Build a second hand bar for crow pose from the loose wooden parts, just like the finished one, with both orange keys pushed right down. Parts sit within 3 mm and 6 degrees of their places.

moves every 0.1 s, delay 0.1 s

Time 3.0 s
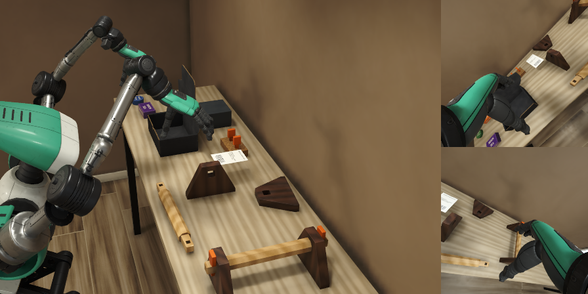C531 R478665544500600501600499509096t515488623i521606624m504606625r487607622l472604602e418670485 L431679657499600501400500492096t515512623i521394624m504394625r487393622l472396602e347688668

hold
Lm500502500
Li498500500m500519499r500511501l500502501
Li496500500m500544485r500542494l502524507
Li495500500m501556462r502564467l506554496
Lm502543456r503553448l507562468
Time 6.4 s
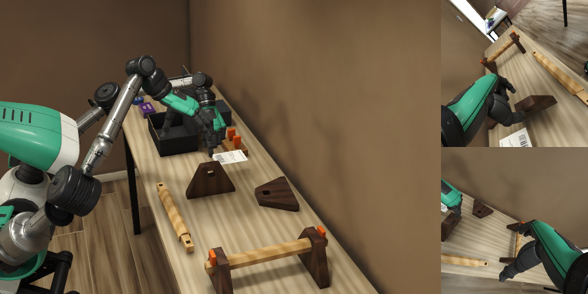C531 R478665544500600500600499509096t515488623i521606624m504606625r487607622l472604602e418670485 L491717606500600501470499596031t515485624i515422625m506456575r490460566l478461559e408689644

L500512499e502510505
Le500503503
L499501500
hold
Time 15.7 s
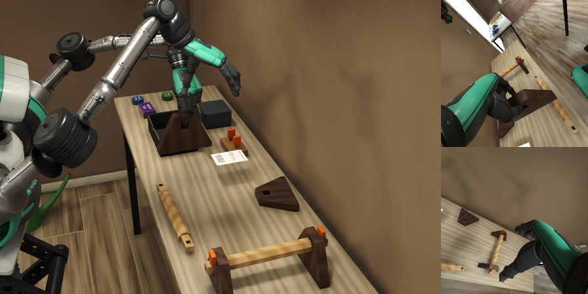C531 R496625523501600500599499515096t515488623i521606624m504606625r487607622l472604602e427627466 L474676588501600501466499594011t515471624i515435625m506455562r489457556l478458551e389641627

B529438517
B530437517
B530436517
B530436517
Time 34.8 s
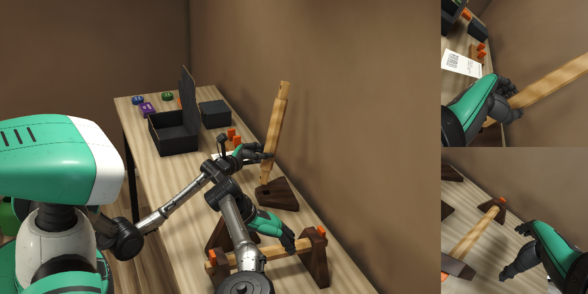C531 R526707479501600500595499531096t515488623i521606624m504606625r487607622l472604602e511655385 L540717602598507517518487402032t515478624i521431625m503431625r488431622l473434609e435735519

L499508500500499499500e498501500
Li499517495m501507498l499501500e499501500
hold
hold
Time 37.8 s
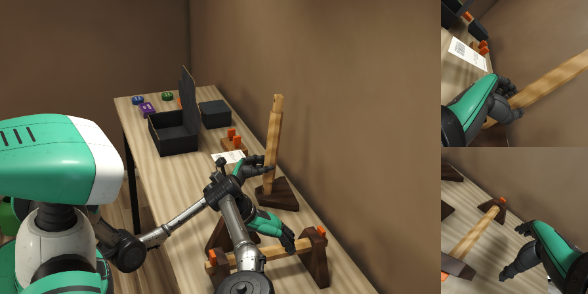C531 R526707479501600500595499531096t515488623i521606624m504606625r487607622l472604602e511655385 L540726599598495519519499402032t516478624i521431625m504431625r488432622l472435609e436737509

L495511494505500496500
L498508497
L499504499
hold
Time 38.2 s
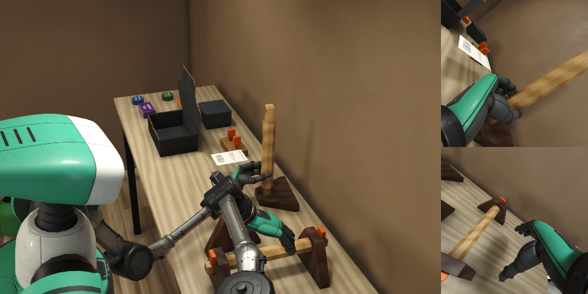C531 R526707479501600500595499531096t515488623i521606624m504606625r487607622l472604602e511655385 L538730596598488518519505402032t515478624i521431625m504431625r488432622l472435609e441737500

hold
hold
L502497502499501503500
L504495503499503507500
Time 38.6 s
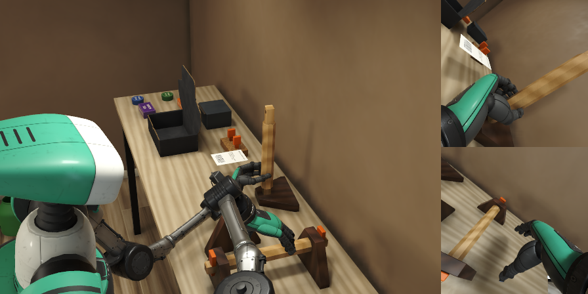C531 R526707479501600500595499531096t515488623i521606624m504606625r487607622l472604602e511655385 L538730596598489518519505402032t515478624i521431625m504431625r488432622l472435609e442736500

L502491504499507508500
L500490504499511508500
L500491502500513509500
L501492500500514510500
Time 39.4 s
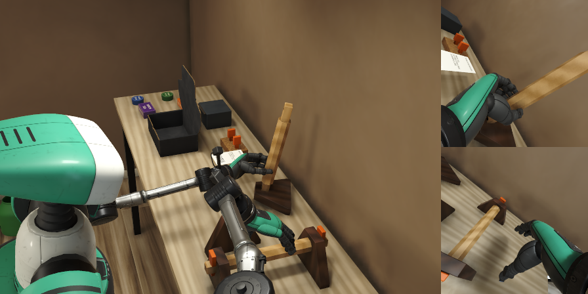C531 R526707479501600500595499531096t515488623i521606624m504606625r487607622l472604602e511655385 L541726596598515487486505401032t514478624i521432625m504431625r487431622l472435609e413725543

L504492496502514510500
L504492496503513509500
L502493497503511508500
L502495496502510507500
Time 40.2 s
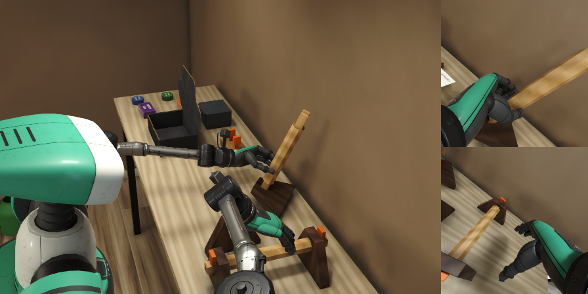C531 R526707479501600500595499531096t515488623i521606624m504606625r487607622l472604602e511655385 L544724592584536459455505411032t514478624i521431625m504431625r488431622l473435609e414689563

L501498493503509506500
L502497490504511507500
L502497488505513508500
L502498487506514509500
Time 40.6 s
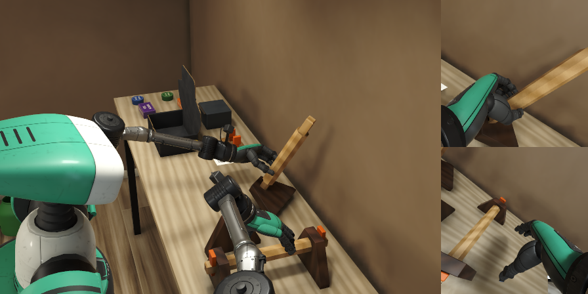C531 R526707479501600500595499531096t515488623i521606624m504606625r487607622l472604602e511655385 L544723588573545450442504419032t515478624i521431625m504431625r488431622l473435609e419676564

L500499487506513509500
L499499486506513508500
L499500485507514507500
L498501485507514507500
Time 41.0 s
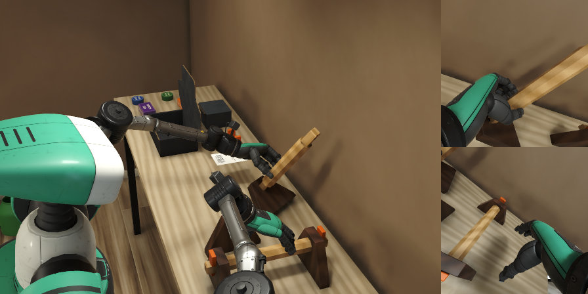C531 R526707479501600500595499531096t515488623i521606624m504606625r487607622l472604602e511655385 L543722582557558442426504432032t516478624i521431625m504431625r488431622l473436609e425667562

L496501484507514507500
L494502484507514507500e504496498
L493503483507514506500
L492504484507513505500
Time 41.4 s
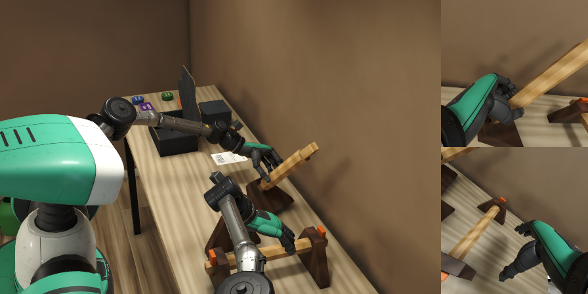C531 R526707479501600500595499531096t515488623i521606624m504606625r487607622l472604602e511655385 L541722576539569439414503449032t517477624i521430625m504431625r488432622l473435609e429664561

L491505483508514505500e501497499
L489506483508514505500t499470490i499519495r500504499e500498500
L487507484508514505500e496501501
L486507485508514504500e495502502
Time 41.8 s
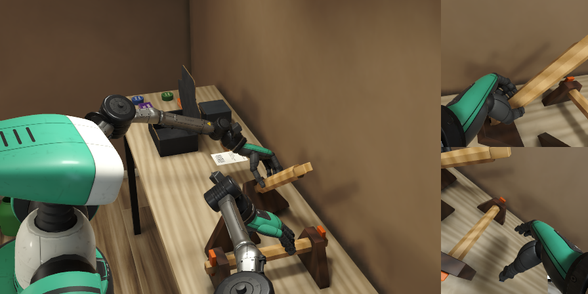C531 R526707479501600500595499531096t515488623i521606624m504606625r487607622l472604602e511655385 L536723568521579442405503469032t518477624i521430625m504431625r488432622l473436609e428662561

L487505485509512504500e493499502
L490500482511510504500
L495494482512507504500
L500488484510503502500
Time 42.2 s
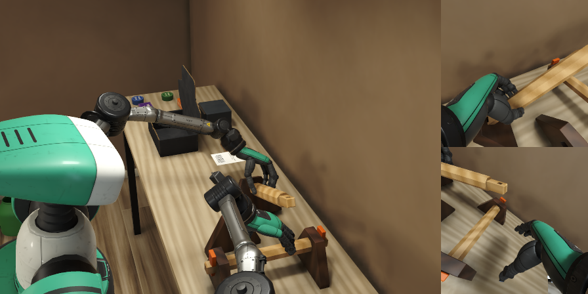C531 R526707479501600500595499531096t515488623i521606624m504606625r487607622l472604602e511655385 L531725562509587452401501483032t517477624i521430625m504431625r487432622l473435609e426660561

L502489489507501501500
L501494495t499470490m500508498
L500497499
L500498501500500500500
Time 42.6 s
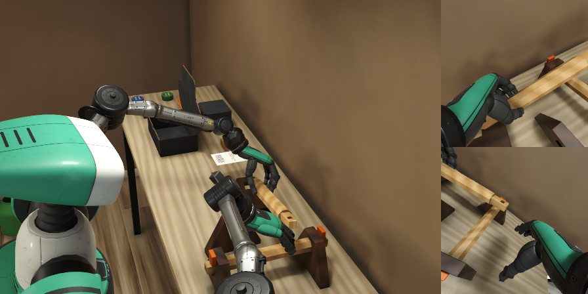C531 R526707479501600500595499531096t515488623i521606624m504606625r487607622l472604602e511655385 L532722559507591460401501485032t516477624i521430625m504431625r488432622l473434609e425655560

hold
hold
hold
hold
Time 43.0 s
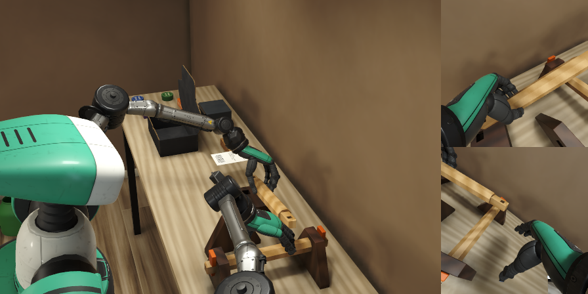C531 R526707479501600500595499531096t515488623i521606624m504606625r487607622l472604602e511655385 L532722559507591460401501485032t516477624i521430625m504431626r488432622l473434609e425654560

hold
R495496495500496500500 L498494500498499496500
R490492489500491500500 L496489500497498492500t498470490l500502500
R483487480501484500500 L494483499495497487500
R477483474501478500500 L492480499494496484500
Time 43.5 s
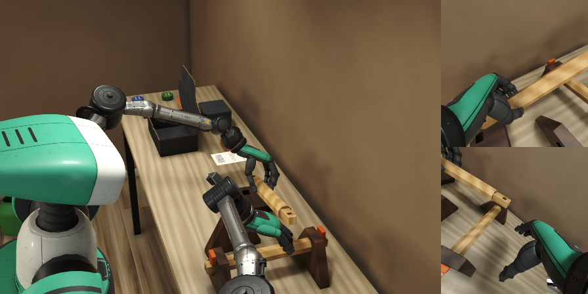C531 R524706477501600500593499537096t515488623i521606624m504606625r487607622l472604602e511655382 L532720559512590459402506483032t516477624i521430625m504431626r488432622l473434609e422655561

R474482471500475500500 L492478499494496483500
R474482470500474500500 L493478499494496483500
R474482471500474501500 L493479500493495483500
R476482473500475501500 L493481500493495484500
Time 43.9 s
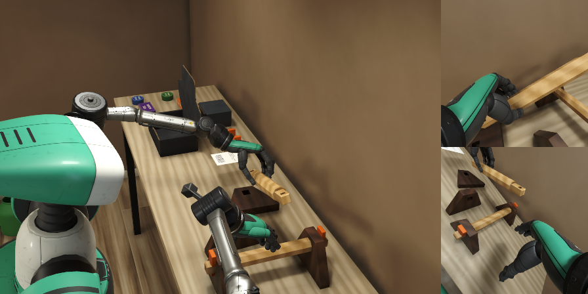C531 R514698465502600501574498568096t515488623i521606624m504606625r487607622l472604602e507656362 L530711558536581453407528476032t515478624i521431625m504431626r487432622l473434609e408662564

R481486479500481501500 L494483500495496487500
R487491485500487501500 L495487500496498490500
R494496493 L497493500497499494500
hold
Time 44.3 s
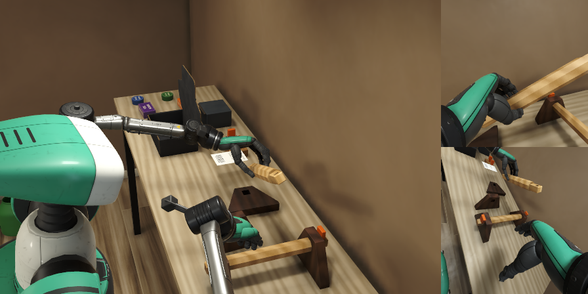C531 R505692455501600502551498586096t515488623i521606624m504606625r487607622l472604602e502658349 L528703558554568450416544469032t514478624i521431625m504431626r487432622l473434609e400670565

R500500500
hold
R499499499500499500500
hold
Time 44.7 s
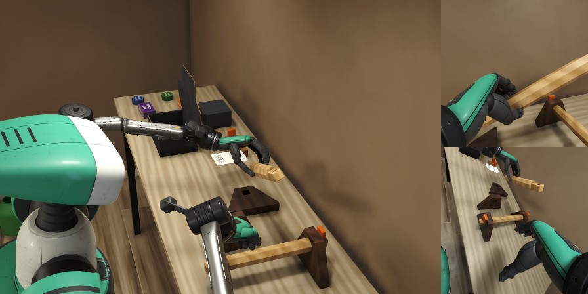C531 R505692455501600501550499586096t515488623i521606624m504606625r487607622l472604602e501658349 L528703558556566450417545468032t514478624i521431625m504431626r487432622l473434609e399670565

L500498503500498499500
R500500500 L502496508501495498500
L504494515502491497500
L506492521503487496500
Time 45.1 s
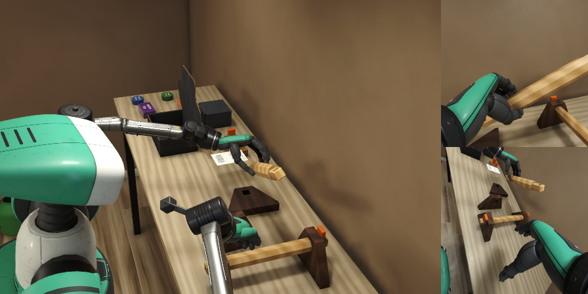C531 R505692455501600501549498587096t515488623i521606624m504606625r487607622l472604602e501658349 L529702560558566453419547465032t514478624i521431625m504431625r487432622l473434609e399670565

L507491524504485495500
L508490525504484494500
L508491525504484495500
Re501500500 L508492525504484495500e506500500
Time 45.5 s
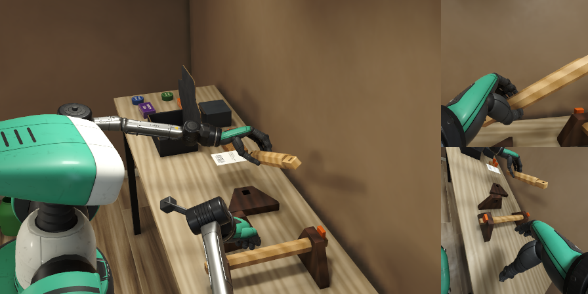C531 R505692455501600501549499587096t515488623i521606624m504606625r487607622l472604602e501658349 L532699571571564470431555452032t514479624i521432625m504431625r487432622l473434609e399670565

L507495523503484498500e507499500
L504504520501485503500t502468490i500516495r501503499e508496499
L500507515499487508500e507493501
L496516507497491513500
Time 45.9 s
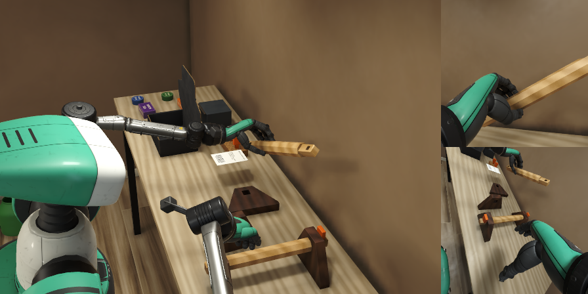C531 R505692455501600501549498587096t515488623i521606624m504606625r487607622l472604602e501658349 L536697582577563491445558440032t514479624i521432625m504431625r488432622l473433609e402668565

L494520500495495515500
L494518496494498515500e504494500
L493516493493500515500
L491513489492502515500
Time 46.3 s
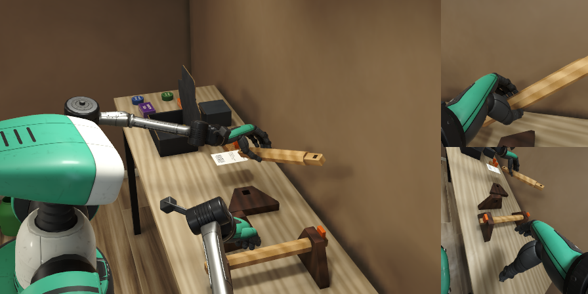C531 R505692455500600501549499587096t515488623i521606624m504606625r487607622l472604602e501658349 L533706584563577493440542432032t514479624i521432625m504431625r488432622l473433609e404665565

L491509485492505514500e502497500
L491507482492507513500e501500500
L490506481492508513500e502500500
L491503480492509512500e504499500
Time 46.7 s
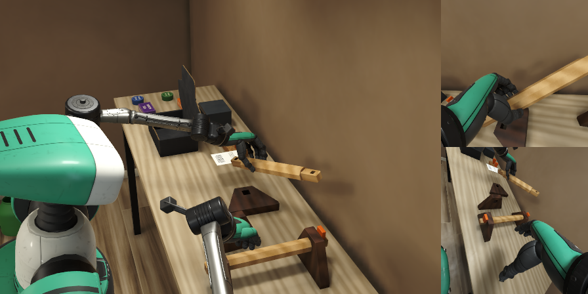C531 R505692455501600501549498587096t515488623i521606624m504606625r487607622l472604602e501658349 L528712576542588479428518433032t514479625i521432625m504431625r488432621l473433609e405663564

L492503481492509511500t503468490r500502500e505503501
L494502485493507509500
L495502491496504505500
L498499496498501502500
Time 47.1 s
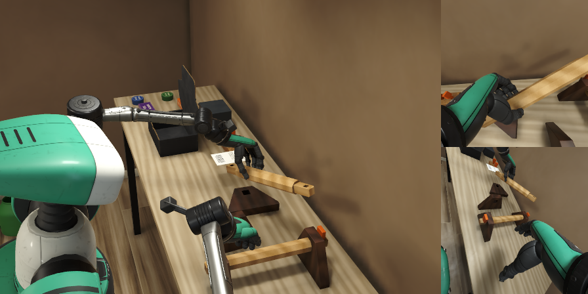C531 R505692455501600501549499587096t515488623i521606624m504606625r487607622l472604602e501658349 L524714569525591467420500440032t515479625i521431625m504431625r488432622l473434609e407664564

hold
L500498500
hold
B500503501
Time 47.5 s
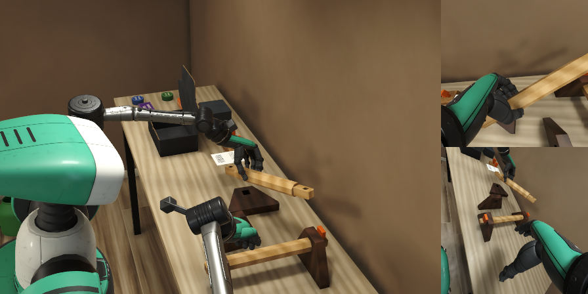C531 R505692455501600501549499587096t515488623i521606624m504606625r487607622l472604602e501658349 L524714568523591465419498441032t516478625i521431625m504431626r488432622l473434609e407663564

B501512504
B502524508
B502536511
L498502506499500499500 B502544514
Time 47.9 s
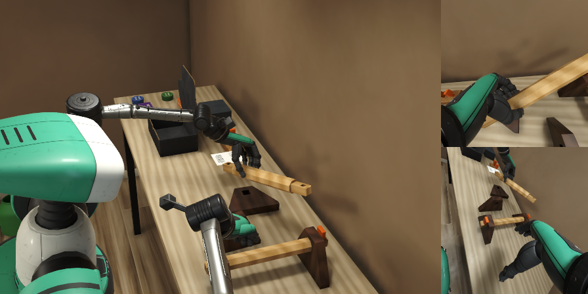C531 R504692460500600502548498588096t515488623i521606624m504606625r487607622l472604602e501658355 L521713573524591466420498440032t516478625i521431625m504431626r488432622l473434609e405663570

B502549516
B502551516
B502548515
B502541514
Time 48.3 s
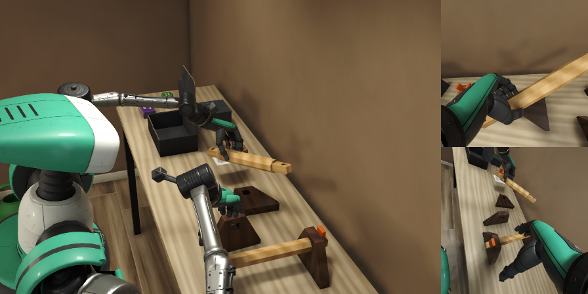C531 R496692486500600501544499590096t515488623i521606624m504606625r487607622l472604602e499658379 L509714600526591467423498436032t516478625i521431625m504431626r488432622l473434609e392664589

B502533511
B502521506
B501509503
hold
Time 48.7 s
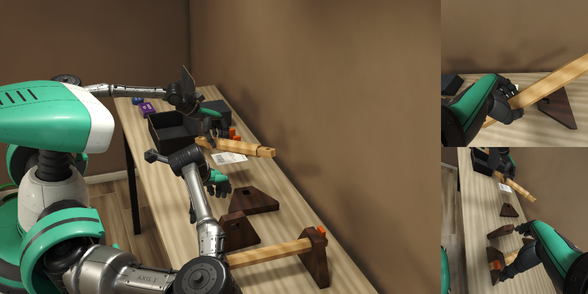C531 R490692504501600501541499591096t515488623i521606624m504606625r487607622l472604602e497658396 L499715618527591467425498434032t516478625i521431625m504431626r488432622l473434609e383664603

hold
hold
hold
hold
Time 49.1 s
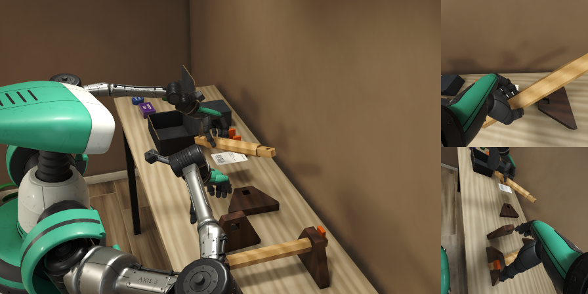C531 R491692502500600502541498591096t515488623i521606624m504606625r487607622l472604602e496658396 L499714617527591468425498434032t516478625i521431625m504431626r488432622l473434609e383664603

hold
hold
L504498496497501499500
L508499493493502497500
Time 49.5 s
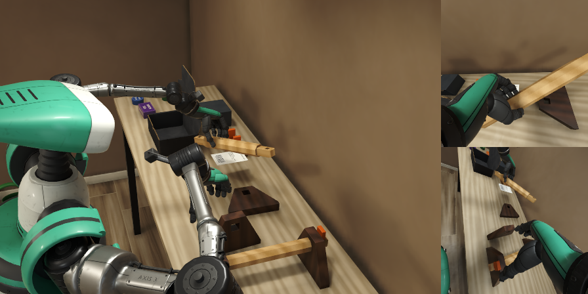C531 R491692503500600501541499591096t515488623i521606624m504606625r487607622l472604602e497658396 L499714617527591468425498434032t516478625i521431625m504431626r488432622l473434609e383664603

L513499489488504495500
L516499487485504495500
L518498486485504494500t501469490i499518495
L518499485485505494500
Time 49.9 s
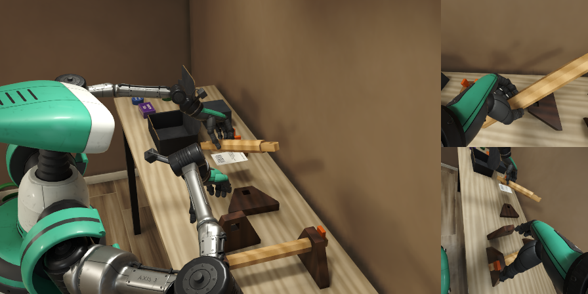C531 R491692503500600501541499591096t515488623i521606624m504606625r487607622l472604602e497658396 L505714612529583452422492438032t516478625i521431625m504431626r488432622l473434609e388664603

L518498485484505494500
L518499485484504494500
L518499485484504493500
L518499485484505493500
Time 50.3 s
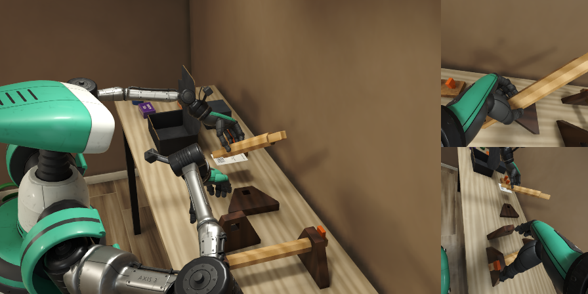C531 R491692503500600501541498591096t515488623i521606624m504606625r487607622l472604602e497658396 L513713605531567433417485447032t516478625i521431626m504431626r488432622l473434609e396668603

L518499485484505494500
L519500484484504494500e521521496
L519501484484504494500e522525494
L518504485485504495500e522526492
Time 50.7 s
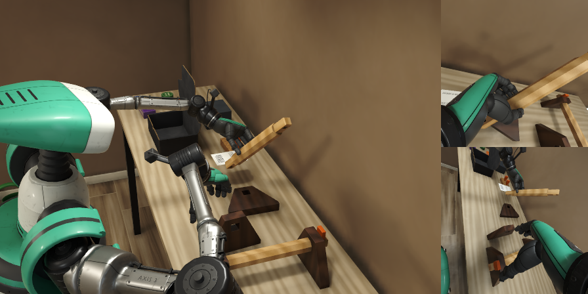C531 R491692503500600501541498591096t515488623i521606624m504606625r487607622l472604602e497658396 L521713597531546417412482457032t516478625i521431626m504431626r488432622l473434609e405675602

L515511487487504495500e521526490
L512519489489503496500e519527489
L507518494e512522491
L502515498498500499500e505516494
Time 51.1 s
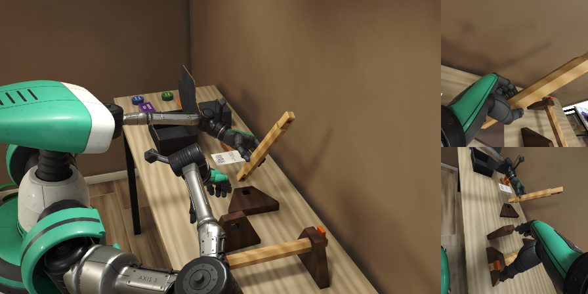C531 R491692503500600501541498591096t515488623i521606624m504606625r487607622l472604602e497658396 L528717591528527408408480466032t515478625i521431626m504431626r488432622l473434609e414686597

L499507500
hold
hold
Lt500469490i500518494l501502499
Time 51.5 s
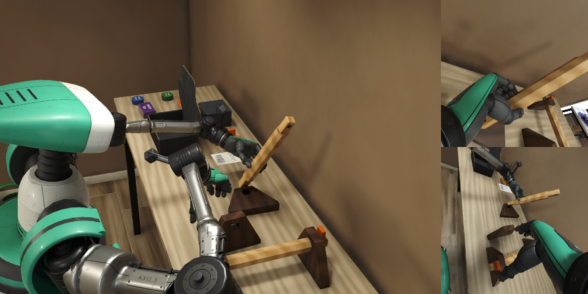C531 R491692503500600501541499591096t515488623i521606624m504606625r487607622l472604602e496658396 L529721590528525407408480467032t515478625i521431626m504431626r488432622l473434609e416691596

hold
hold
hold
hold
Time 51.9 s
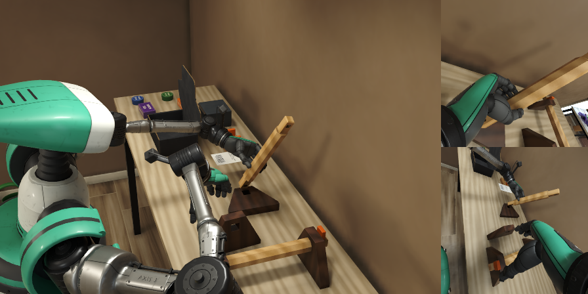C531 R491692503500600501541499591096t515488623i521606624m504606625r487607622l472604602e496658396 L529721591528525407408480467032t515478625i521431625m504431626r488432622l473434609e415691596

L499499500
hold
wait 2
L501503500499500498500
L503508501499500496500
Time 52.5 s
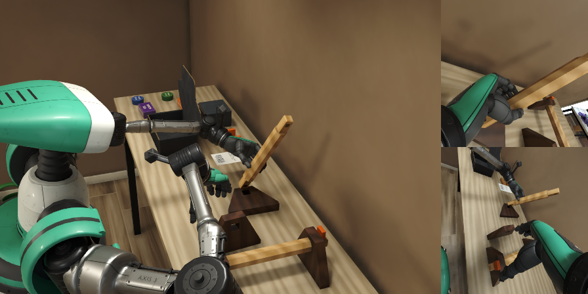C531 R491692503500600501541499591096t515488623i521606624m504606625r487607622l472604602e496658396 L529721591528525407408481467032t515478625i521431625m504431626r488432622l473434609e415691596

L502510501499500497500
L501508500e503511496
L503505498e504510496
L505503497e506506495
